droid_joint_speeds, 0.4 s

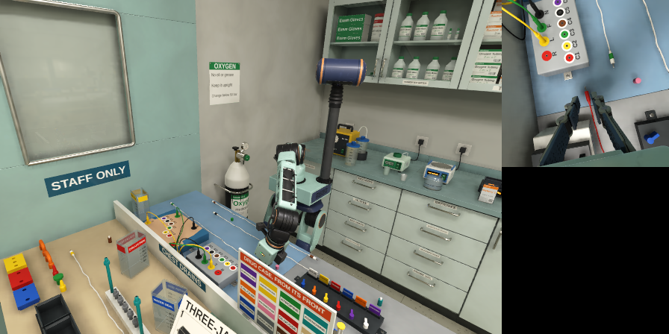R joints -28 68 12 43 -27 80 -50, 610 284 918, 2 -31 -95, -100 -3 -1, 28. Torso joints 400. Base. Camera 1200 776 1621, -68 -64 -36, -69 72 3

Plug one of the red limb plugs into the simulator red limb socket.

[0.00, 0.02, 0.00, 0.04, -0.01, -0.06, 0.00, 0.87, 0.000, 0.000, 0.000, 0.000]
